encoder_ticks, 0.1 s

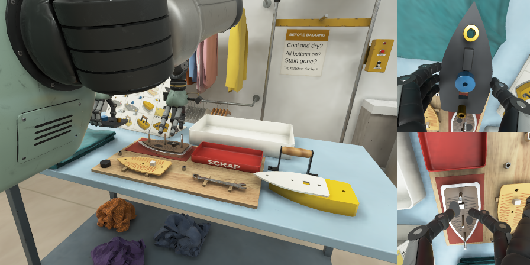R joints 105 10 -116 72 -73 21 -28, 615 -78 120, -2 -1 -100, -100 2 2, 24, tips 0 -26 145, 23 102 129, 0 16 145, -23 102 130. L joints 110 31 -125 82 -69 22 -41, 606 253 115, -4 -2 -100, 100 -1 -4, 89, tips 0 56 145, 23 -46 147, 0 -50 147, -23 -52 147. Torso joints 707. Base. Camera -168 -405 417, 89 28 -35, 31 -95 3
3240,2166,730,2867,1217,2291,1733,24,0,-26,145,23,102,129,0,16,145,-23,102,130,3298,2401,628,2978,1266,2301,1576,89,0,56,145,23,-46,147,0,-50,147,-23,-52,147,707,0,0,2048

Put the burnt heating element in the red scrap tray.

3234,2129,731,2825,1215,2302,1732,28,0,-23,146,23,103,129,0,22,146,-23,103,130,3302,2402,630,2981,1263,2302,1577,74,0,16,141,23,-25,145,0,-29,146,-23,-33,146,708,0,0,2048
